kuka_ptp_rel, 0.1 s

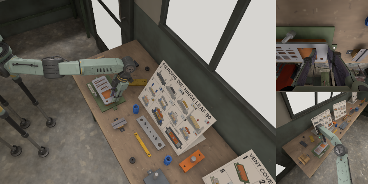R joints 25 111 -125 50 -57 103 -15, 815 -106 876, -35 -20 -91, 50 -87 -1, 33. Torso joints 618. Base. Camera 921 -778 1892, 3 57 -82, 100 -2 3

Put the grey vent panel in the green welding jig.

GRIP(23.7)
